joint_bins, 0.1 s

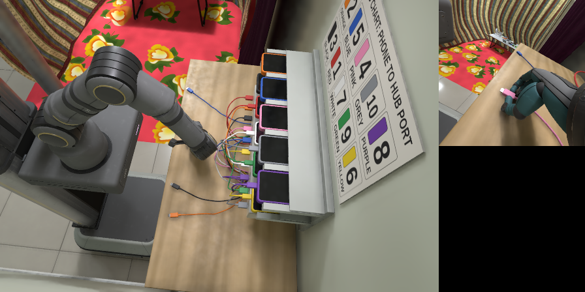R joints -1 38 2 117 52 54 -120, 340 134 -3, -34 5 -94, 7 100 3, 4, tips 15 27 90, 15 50 92, 5 37 63. Torso joints 528. Base. Camera 459 -325 832, -1 46 -89, 99 10 4

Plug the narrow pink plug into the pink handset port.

128 127 128 129 128 129 129 4 129 131 126 129 125 126 128 128 126 128 128 128 128
